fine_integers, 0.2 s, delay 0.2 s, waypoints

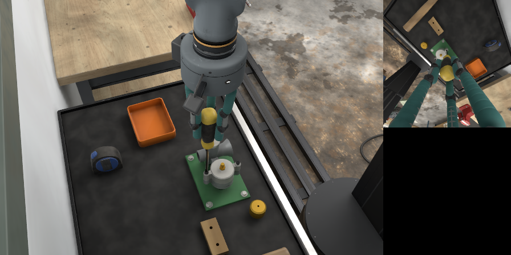R 688 32 1204, 2 -2 -100, 100 8 2, 31. Base. Camera 850 456 1775, -18 -60 -78, -95 32 -2
68755,3243,120448,21107,22888,84,3098,0,0,0

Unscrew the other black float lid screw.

68784,3022,120248,14752,27533,138,90,0,84,1
